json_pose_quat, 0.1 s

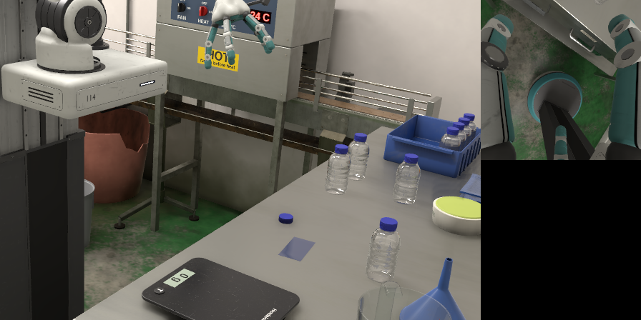R 242 418 269, 43 -5 -90, -32 -94 -10, 158, tips 0 -90 147, 85 -28 147, 53 73 147, -53 73 147, -85 -28 147. Camera 1094 -1022 609, -47 81 -35, 85 52 8
{"arm": {"position": [0.242, 0.418, 0.269], "rotation": [0.015, -0.960, 0.168, -0.223], "gripper": 0.158, "thumb": [0.000, -0.090, 0.147], "index": [0.085, -0.028, 0.147], "middle": [0.053, 0.073, 0.147], "ring": [-0.053, 0.073, 0.147], "little": [-0.085, -0.028, 0.147]}}

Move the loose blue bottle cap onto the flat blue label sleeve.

{}
